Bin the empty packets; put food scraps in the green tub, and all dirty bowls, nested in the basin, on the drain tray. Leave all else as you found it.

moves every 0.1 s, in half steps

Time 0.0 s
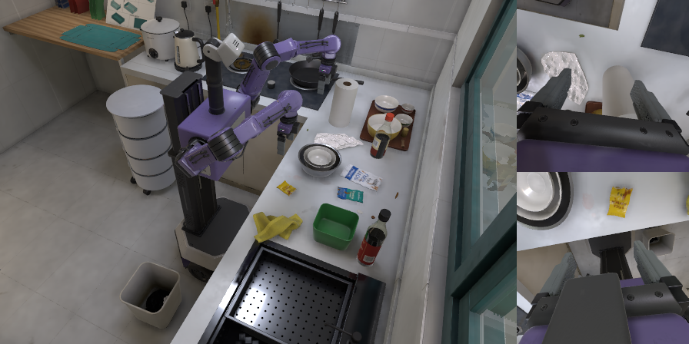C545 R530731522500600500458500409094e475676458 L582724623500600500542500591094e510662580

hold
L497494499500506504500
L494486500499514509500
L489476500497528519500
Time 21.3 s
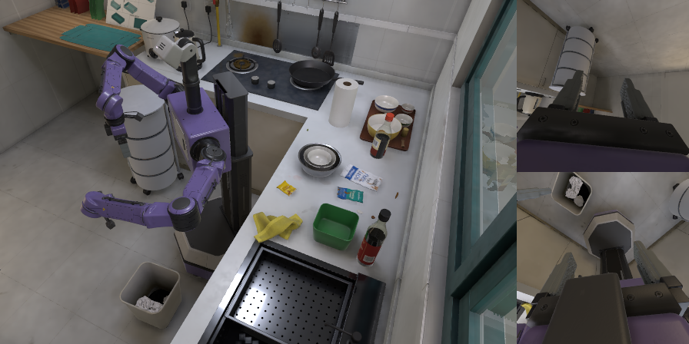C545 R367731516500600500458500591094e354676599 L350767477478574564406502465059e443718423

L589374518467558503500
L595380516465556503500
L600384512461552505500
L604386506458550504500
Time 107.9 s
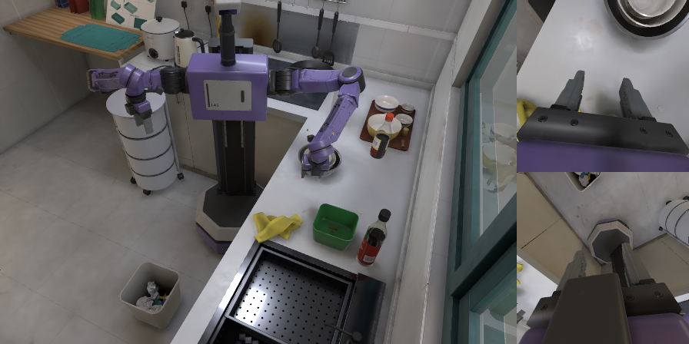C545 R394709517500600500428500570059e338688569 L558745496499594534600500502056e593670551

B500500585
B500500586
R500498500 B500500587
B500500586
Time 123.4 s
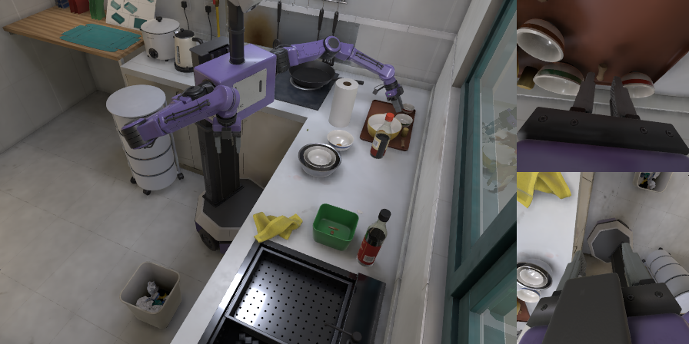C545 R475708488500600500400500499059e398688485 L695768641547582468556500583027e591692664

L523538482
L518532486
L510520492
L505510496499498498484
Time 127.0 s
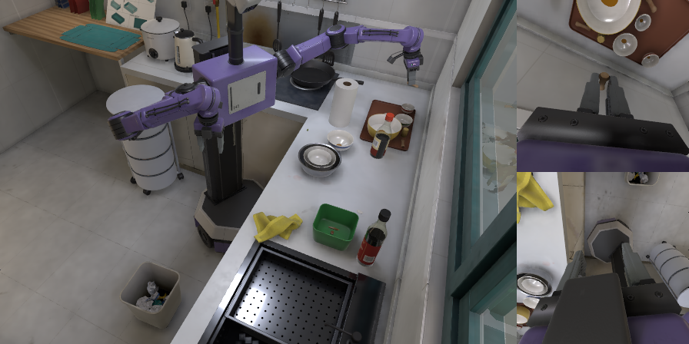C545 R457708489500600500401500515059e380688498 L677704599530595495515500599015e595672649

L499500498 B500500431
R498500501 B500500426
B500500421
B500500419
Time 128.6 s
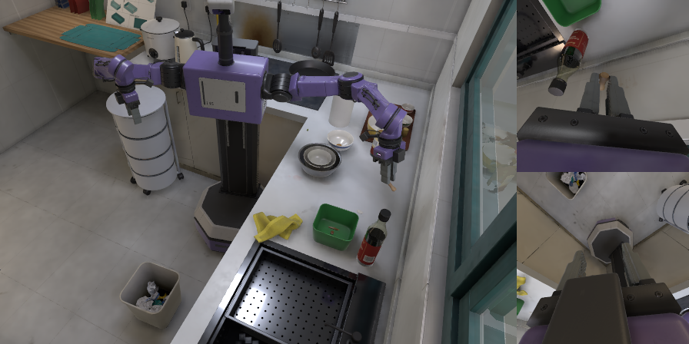C545 R377708537500600500445500584059e334688600 L606704445516595475584500554015e589672540

B500500474
L503500503 B500500484
R501500497 L503500503500498500500
hold
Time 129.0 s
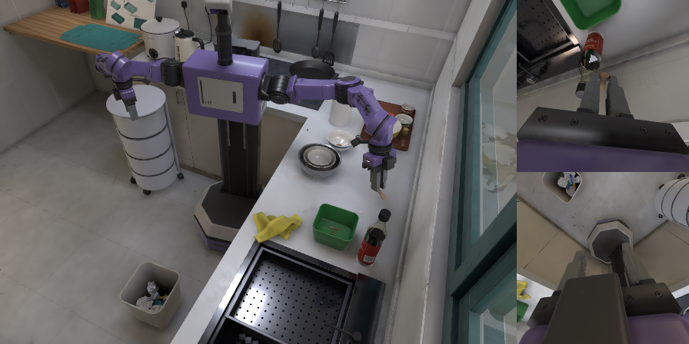C545 R374709542500600500450500587059e334688607 L598704438515595474587500550015e586672534

hold
hold
hold
hold
L490522506503498503500
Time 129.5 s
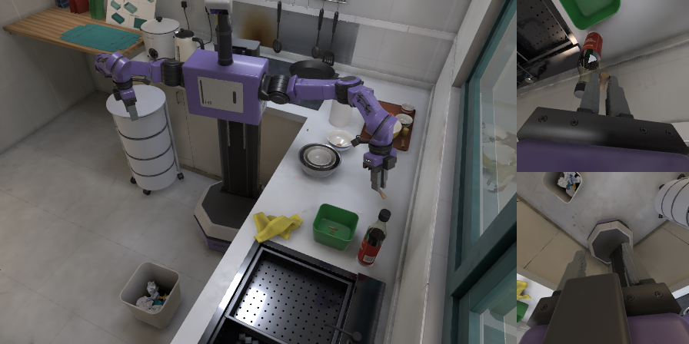C545 R374709541500600500450500587059e334688607 L598704439515595474586500551015e586672534

L477550512509498505500
L459588521516496509500
L446612526520494513500
L437628532524492516500
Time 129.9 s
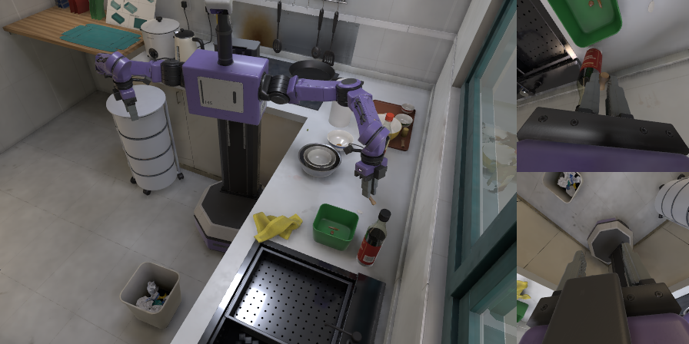C545 R374708541500600500450500587059e334688607 L592717442511598483585499553015e587675534

L435630532524492516500
L439628531523492514500e497520486
L447622528519494514500e495518483
L464614519513496510500e495522483
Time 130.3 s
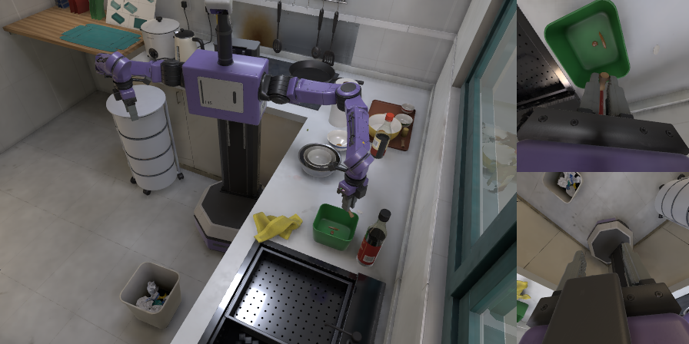C545 R374709541500600500450500587059e334688607 L581741447503600497582499557015e587679532

L482606509
L494604502
L500600500
L502588499
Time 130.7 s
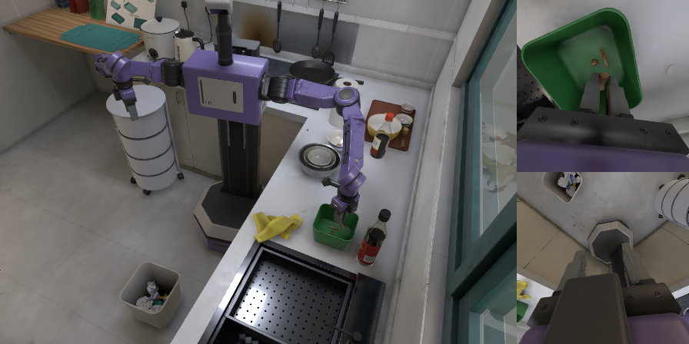C545 R374708541500600500450500587059e334688607 L578761449500600501582499558015e585682528

L502570499
L502542499
L500518500500500500515
hold
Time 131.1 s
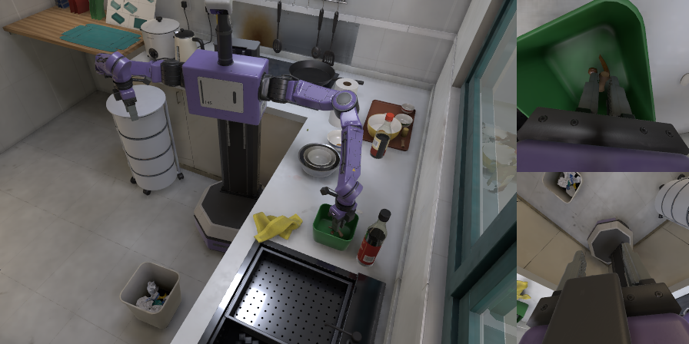C545 R374709541500600500450500587059e334688607 L579771449500600500582500558018e584683526

hold
hold
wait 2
L500476500
L500450500
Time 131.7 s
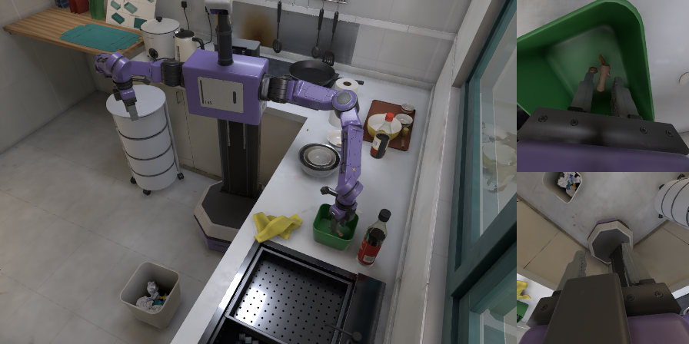C545 R374709541500600500450500587059e334688607 L579770449500600500582499558030e584683526

L500420500
L498404501e514492525
L496396501500502500500
L490400502500506500500
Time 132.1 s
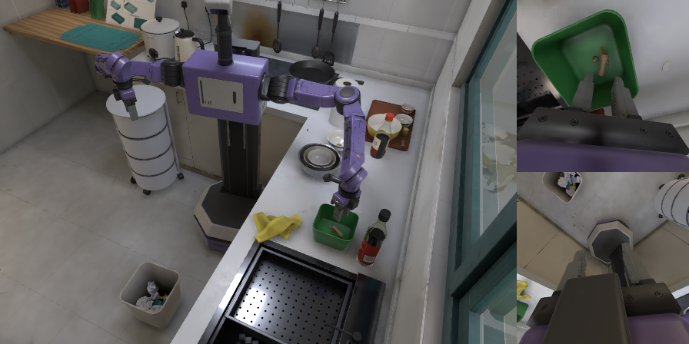C545 R374709541500600500450500587059e334688607 L578751449500600500582500557030e586681530

L459432506500524500500
L426468510500542500500
L400496514502554499500
L394502515502558499500
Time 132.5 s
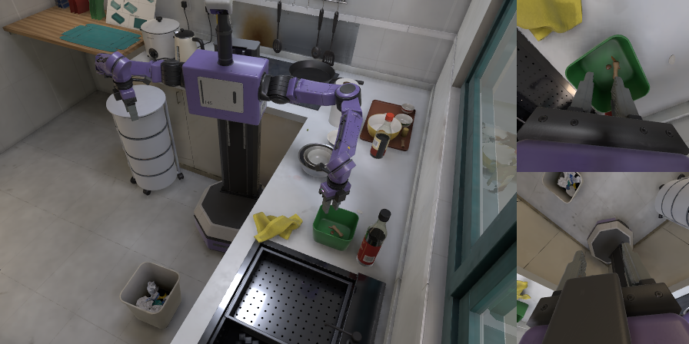C545 R374708541500600500450500587059e334688607 L565745450501600500594500534030e586679531

L391502513500560500500
L392502515501562502500e483486479
L392502515501562502500e479486474
L394502515501560502500e474482472
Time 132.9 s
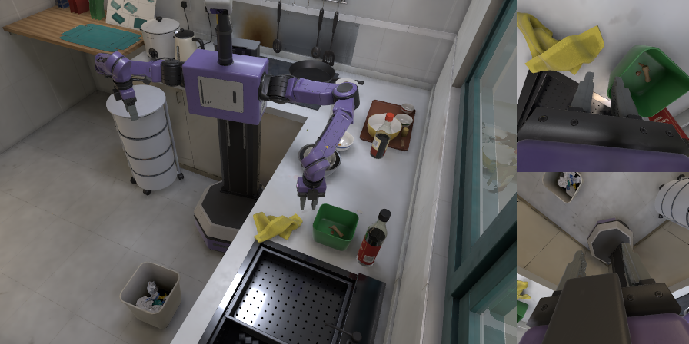C545 R374708541500600500450500587059e334687607 L545745453500600500600500495030e583675527

L396502514500558500500e470482469
L402500513500556500500
L418502511500546500500
L441502509501534502500
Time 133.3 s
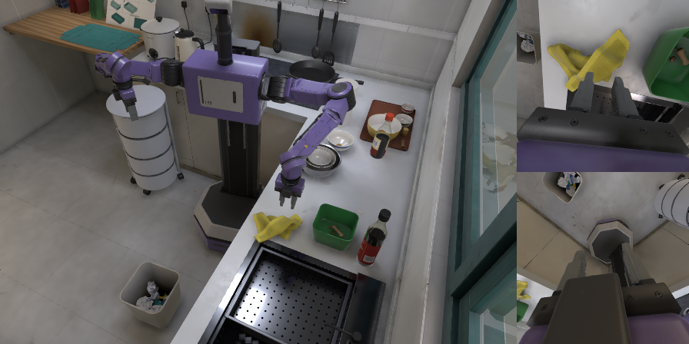C545 R374709541500600500450500587059e334687607 L529746455501600500594499465030e577672521

L467500504501518502500
hold
hold
hold
hold
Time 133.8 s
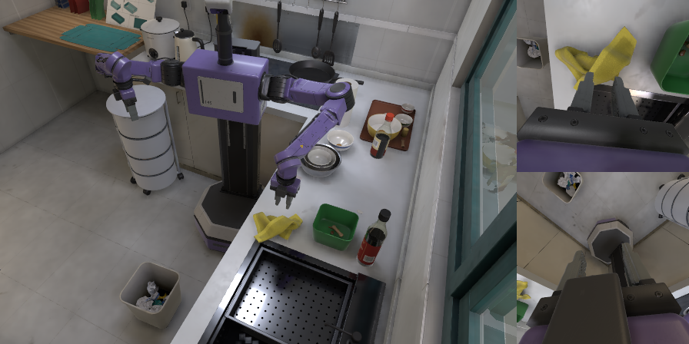C545 R374709541500600500450500587059e334687607 L525746456500600500591500458030e575671520

B500500505
B500500515
B500500527
L504502500 B500500538
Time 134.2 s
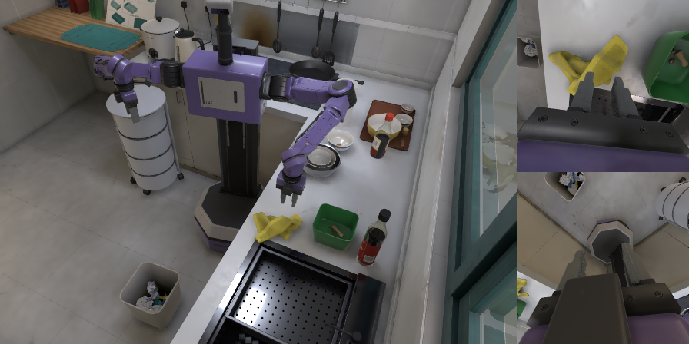C545 R376709538500600500447500585059e334687602 L530745458500600500592500462030e578671524

R504500499 B500500548
B500500558
R502500499 L501500502 B500500565
B500500571
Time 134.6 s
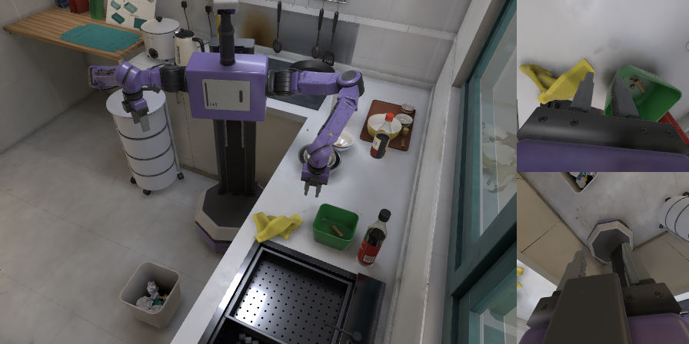C545 R388709523500600500434500575059e336687580 L553746469500600500597500477030e589671542

R502498499 L503498501 B500500576
L503498501 B500500580
B500500582
B500500583
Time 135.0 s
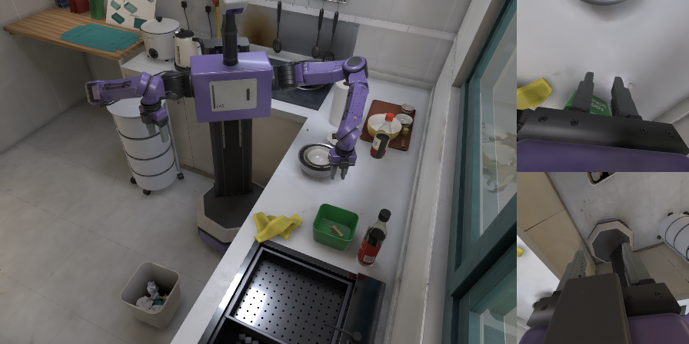C545 R408708506500600500419500558059e344687549 L581746492500600500600500500030e600671571

B500500582
B500500579
B500500575
B500500569
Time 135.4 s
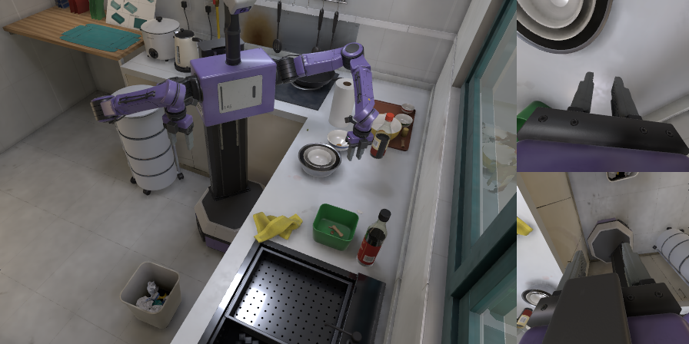C545 R434708494500600500406500535059e359687521 L605746524500600500597500525030e603671602

B500500562
B500500554
L497500499 B500500545
R497500499 B500500534
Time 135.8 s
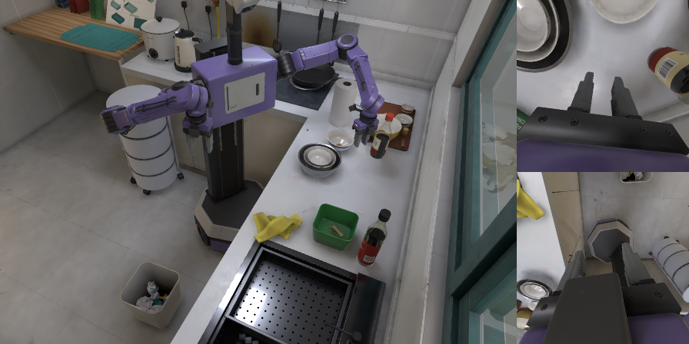C545 R449708490500600500402500522059e374687504 L614746543500600500592500538030e601671624

B500500523
R496500500 L499500498 B500500512
L499500496
hold
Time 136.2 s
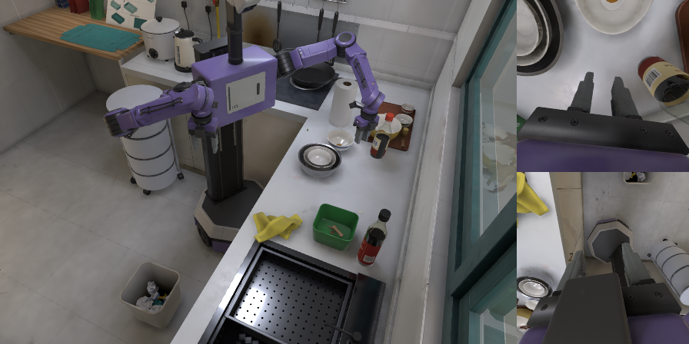C545 R454708489500600500402500518059e378687500 L617746549500600500591500542030e600671629

hold
hold
hold
L508484520504494500500
L519466542508486499500
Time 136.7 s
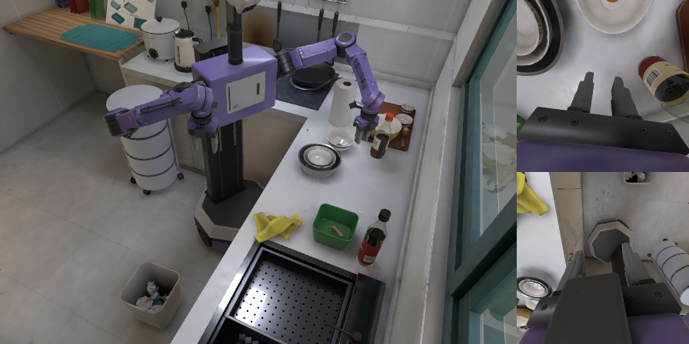C545 R454708489500600500402500518059e378687501 L617745550500600501590500543030e600671629

L534444575516474498500
L546436600522464500500
L560434618526458500500e488496550
L568440626527454502504
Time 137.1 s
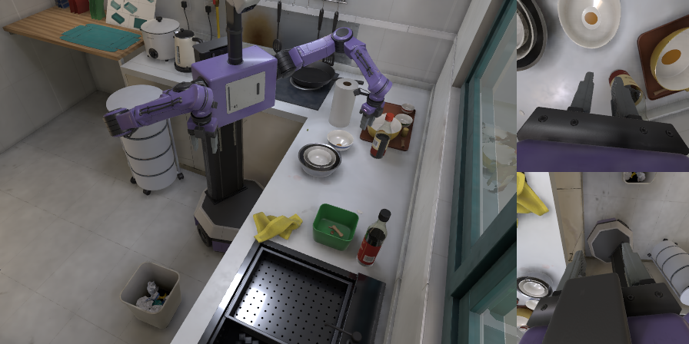C545 R454708489500600500402500518059e378687501 L625734566499599512580494560030e598669638

L571452629525450503500
L574466630522446506503
L574482630519444510500e493512531
L574494630516444513503
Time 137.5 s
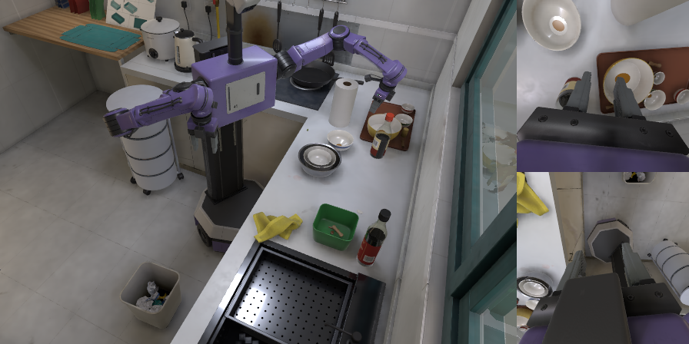C545 R454708489500600500402500518059e378687501 L638727589489597523557487581037e596671645

L571512629510442515500
L572526626508440514503
L569542623503438514500e508526499
L567556618500438511500e513532490
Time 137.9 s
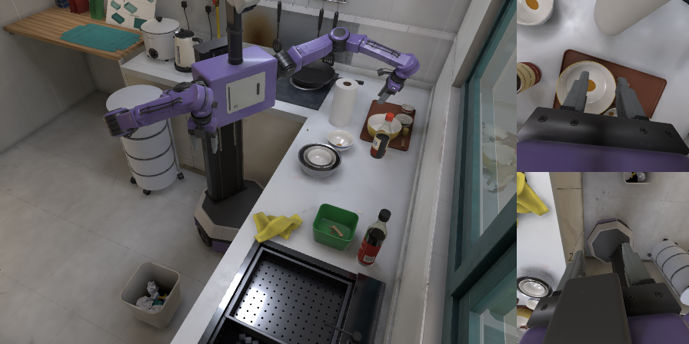C545 R454708489500600500402500518059e378687501 L651731612471594520524487596043e596674647

L562576607496438506500e514542488
L559592595494438500500
L551608579491438493500
L543614560487442490500
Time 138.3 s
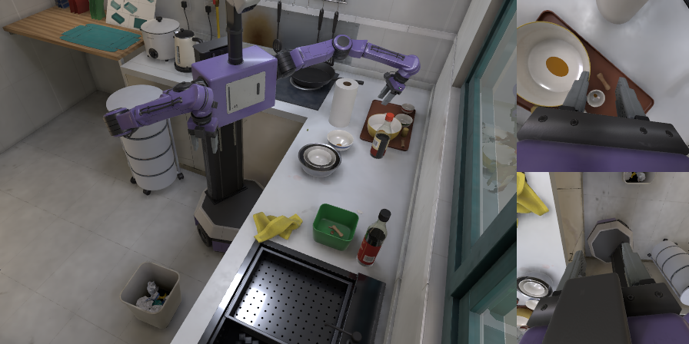C545 R454708489500600500402500518059e378687501 L661747629464593503486492599043e599682644

L531604539488452487500
L520580522489466489500
L510548509494480491500
hold
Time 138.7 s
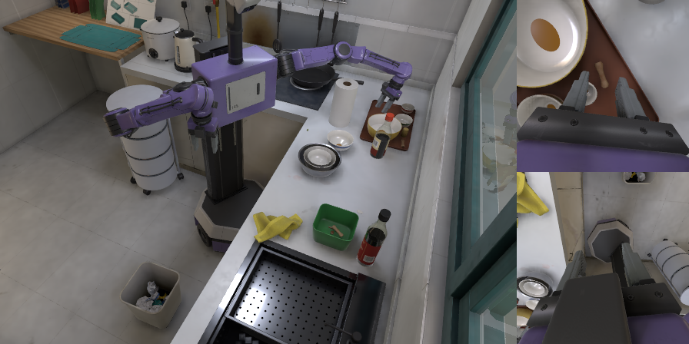C545 R454708489500600500402500518059e378687501 L665762635471595488462500592043e600689644

hold
L502500499500500500500
hold
hold
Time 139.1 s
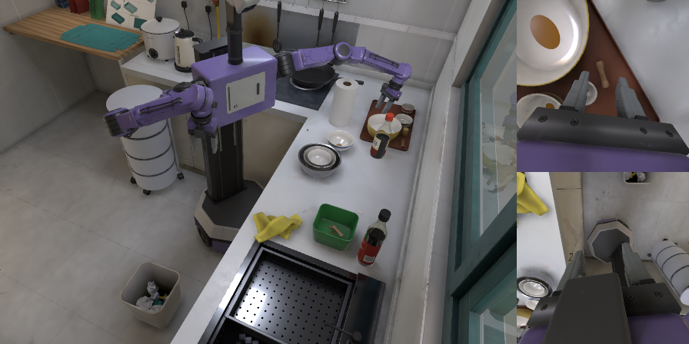C545 R454708489500600500402500518059e378687501 L665763635471595488461500592043e600689644

hold
L490518497
L483536494
L480550493
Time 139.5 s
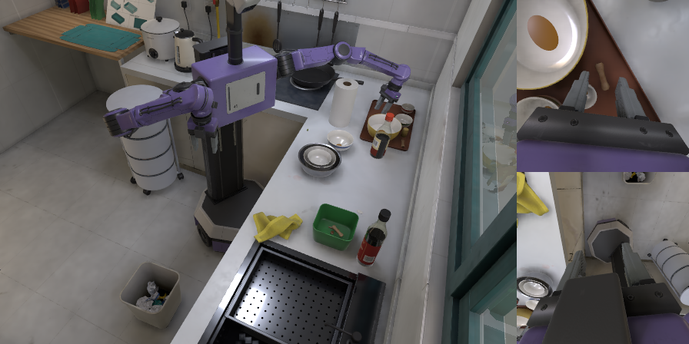C545 R454708489500600500402500518059e378687501 L664766634471595488461500592043e599689645

L483550494
L484544493
L487536494
L492522497
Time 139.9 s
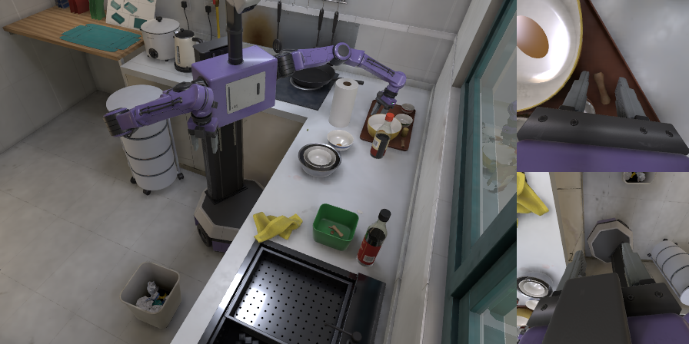C545 R454708489500600500402500518059e378687501 L661774633471595488461500592043e599691647

hold
hold
hold
L499500498500500500466
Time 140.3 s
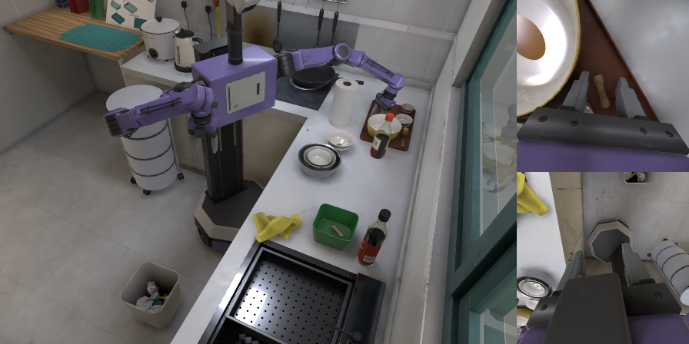C545 R454708489500600500402500518059e378687501 L661776633471595488461500592043e599691646

hold
L500500500
hold
L503490501
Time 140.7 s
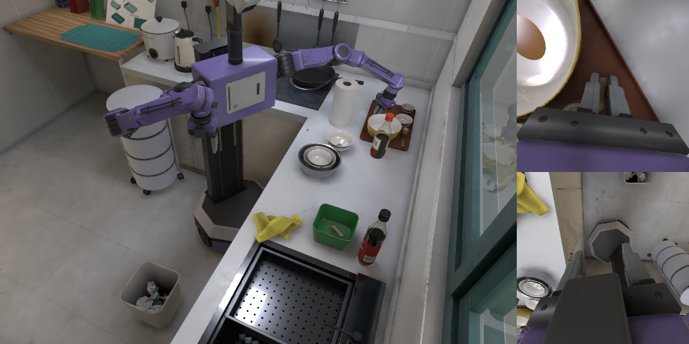C545 R454708489500600500402500518059e378687501 L661776633471595488461500592015e599691646

L507476501
L513458506
L516442509
L516438509
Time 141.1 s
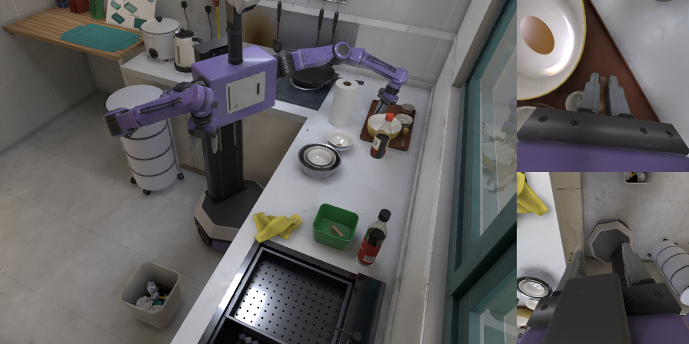C545 R454708489500600500402500518059e378687501 L663767634471595488461500592015e599690646

L514446507
L510464504
L505482502
hold
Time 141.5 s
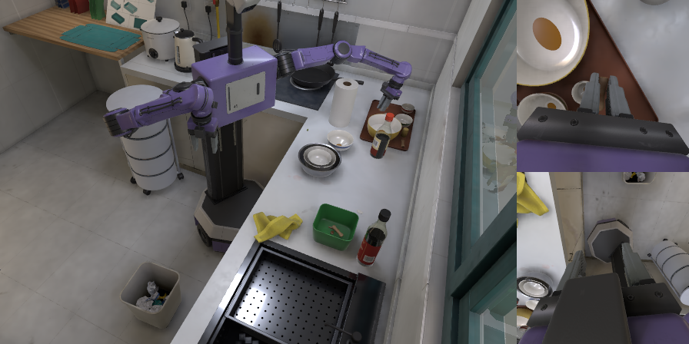C545 R454708489500600500402500518059e378687501 L665761634471595488461500592015e600688645

hold
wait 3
L498500501
hold
hold
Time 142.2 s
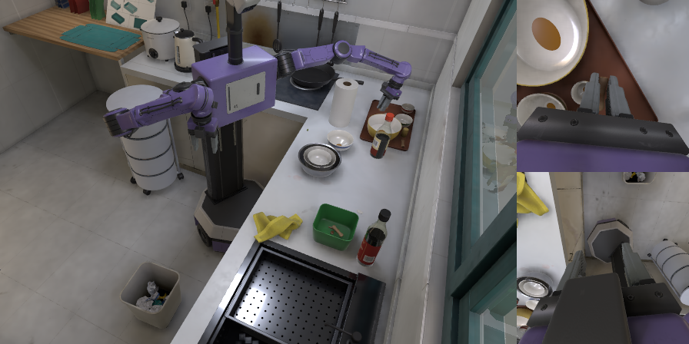C545 R454708489500600500402500518059e378687501 L665761635471595488461500592015e599688646

hold
L505486496499510498500
L508472493500522496500
L514454486501540493500e498488494
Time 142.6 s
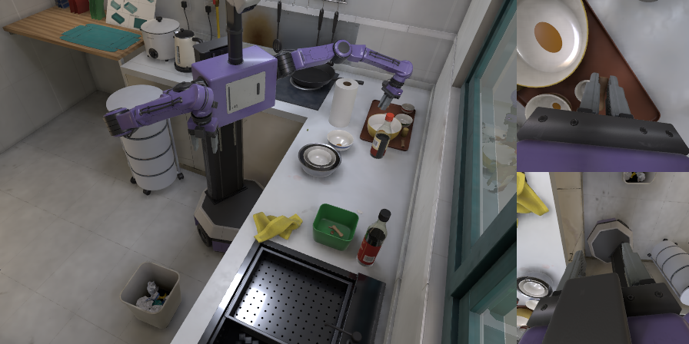C545 R454708489500600500402500518059e378687501 L666758634472596490469500595015e599687645

L517444478503552490500e500482489
L519438471504560490500
L517436463504562490500
L515438457503562490500
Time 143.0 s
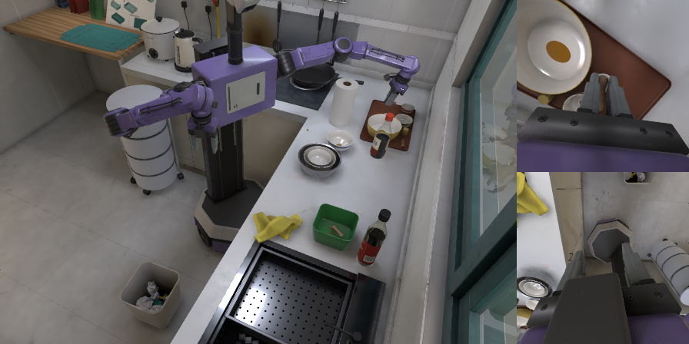C545 R454708489500600500402500518059e378687501 L669749629476597501501499600015e600683643

L513438452501562491500
L511442448501562493500
L510444440503562492500
L507448432503562492500
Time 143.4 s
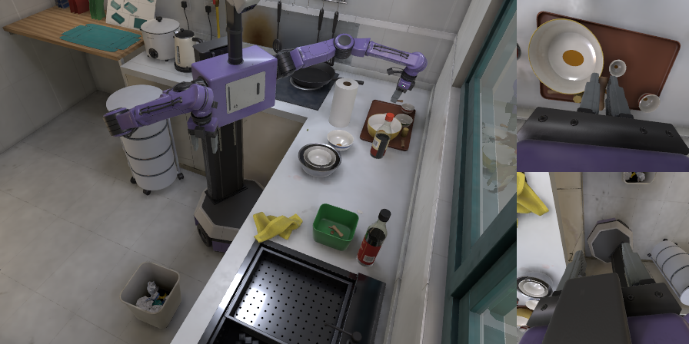C545 R454708489500600500402500518059e378687501 L671738620483598510540497591015e600677638

L505448427501564493500
L501452422502564495500
L499454416502562495500
L495460407502562495500
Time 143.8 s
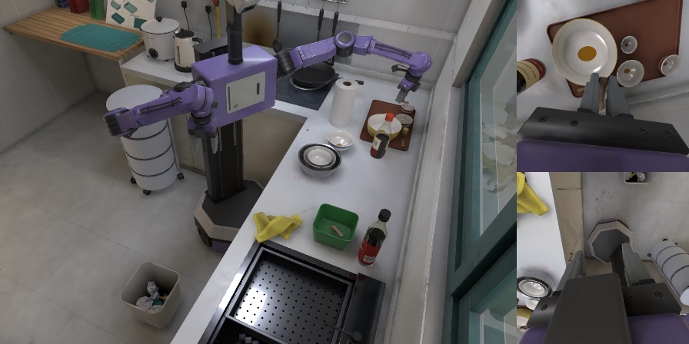C545 R454708489500600500402500518059e378687501 L672728603494598517576493564015e600672633

L492462400501562493500e498480464
L488466395501564493500e498484464
L484470390502562495500e497486456
L478476386502562495500e498484451
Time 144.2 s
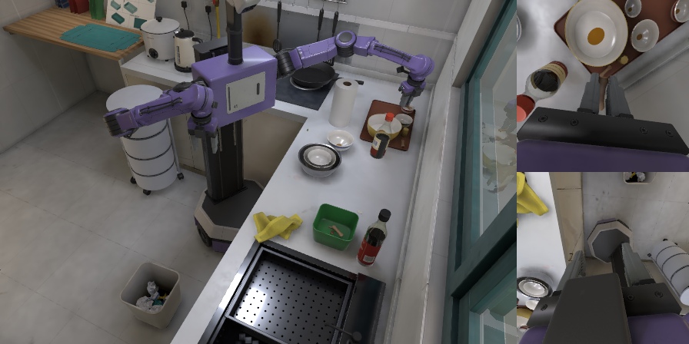C545 R454708489500600500402500518059e378687501 L669721584505598519595489529015e599668625

L473480379504562494500e494484447
L468486377504564494500e494486447
L465490374504564494500e492490443
L458496374505562496500e491494439
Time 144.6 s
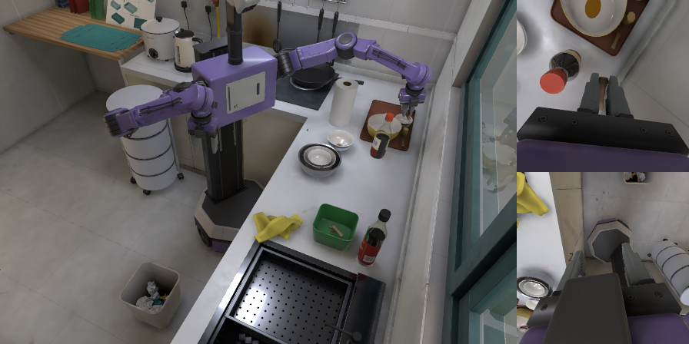C545 R454708489500600500402500518059e378687501 L663719561516597518598486488015e598666615

L455502376507562495500e490498437
L451508377507562495500
L447512379507562497500
L442516383507562497500
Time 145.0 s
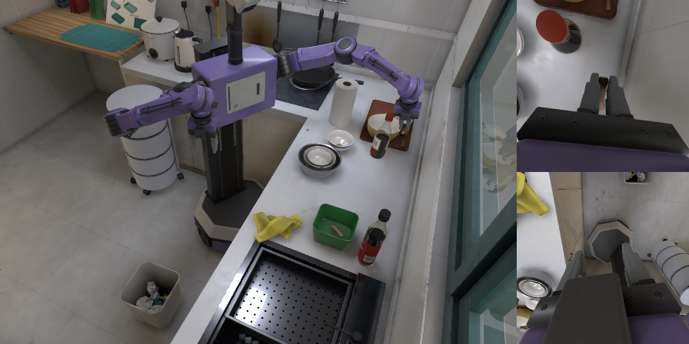C545 R454708489500600500402500518059e378687501 L654721538525596515585486450015e596666603

L440520388510562498500
L437522392510562498500
L435524397510562498500e481518441
L432526400510562498500
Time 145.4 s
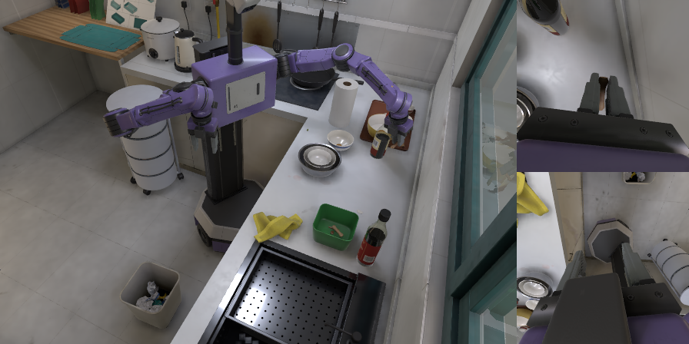C545 R454708489500600500402500518059e378687501 L642725518531595510559489420015e592667591

L429528403508562499500
L428528406508564499500
L425528409509562501500
L423530415511562500500
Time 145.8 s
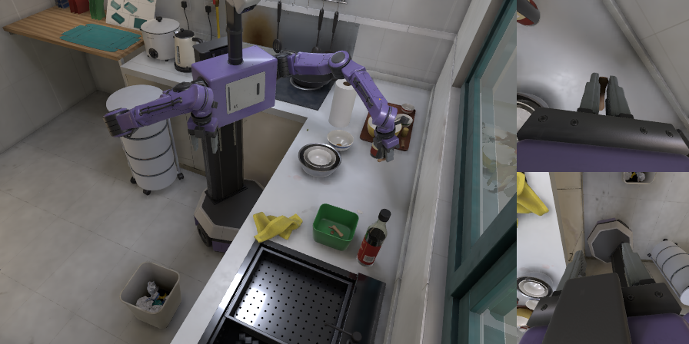C545 R454708489500600500402500518059e378687501 L629730501533594503522495403015e587671581

L425530420508558499500e476526456
L438526437506548500500
L454518454504536500500
L473508476502520499500
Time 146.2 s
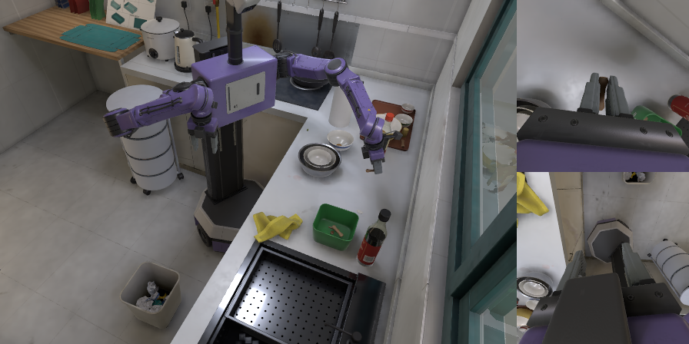C545 R454708489500600500402500518059e378687501 L618735490534594498493500400015e582675573

hold
L497500499
hold
hold
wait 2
